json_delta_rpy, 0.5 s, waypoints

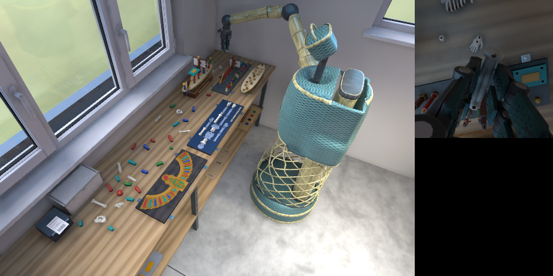R 838 -525 188, 1 0 -100, -53 -85 -1, 19. Base. Camera 42 1448 1348, 29 -61 -73, -90 -44 1

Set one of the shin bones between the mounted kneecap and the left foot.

{"arm": {"position": {"x": -44.2, "y": 96.9, "z": 18.0}, "rotation": {"roll": 0.3, "pitch": 0.1, "yaw": 22.0}, "grip": 0.12}, "base": {"forward": 0.1, "left": 0.0, "turn_left": 0.0}}
